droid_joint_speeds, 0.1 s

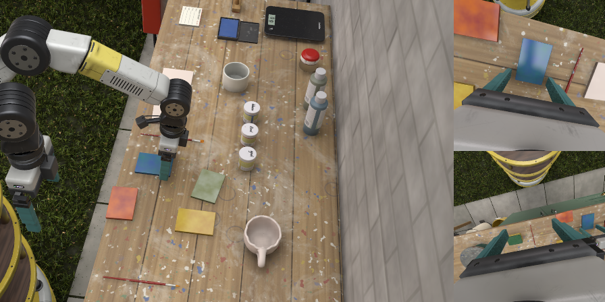R joints -17 8 0 94 -9 80 19, 506 -84 295, 0 0 -100, 0 100 0, 110. L joints 7 48 -1 70 -10 67 -3, 696 252 24, -10 0 -99, 0 100 0, 88. Camera 861 -637 1211, 0 63 -78, 99 10 7

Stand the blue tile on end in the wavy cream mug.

[0.00, 0.00, 0.00, 0.00, 0.00, 0.00, 0.00, 0.00, 0.01, 0.04, 0.00, 0.03, 0.00, -0.07, 0.00, 0.20]
